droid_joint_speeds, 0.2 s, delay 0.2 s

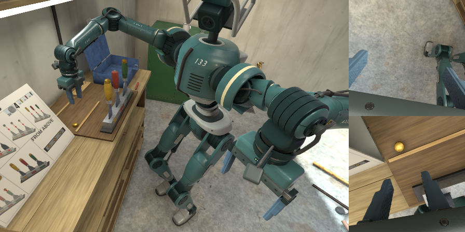R joints 110 45 -123 88 -75 73 85, 511 -284 939, -1 0 -100, -75 -66 1, 42. L joints 26 112 -11 108 115 -99 12, 310 471 1123, 0 0 -100, 0 -100 0, 110. Torso joints 390. Base. Camera 608 551 1481, -50 -61 -61, -83 55 13

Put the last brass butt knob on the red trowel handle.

[-0.42, -0.15, 0.03, -0.33, -0.13, -0.28, -0.81, 0.62, 0.00, 0.00, 0.00, 0.00, 0.00, 0.00, 0.00, 0.00, 0.000, 0.000, 0.000, 0.00]
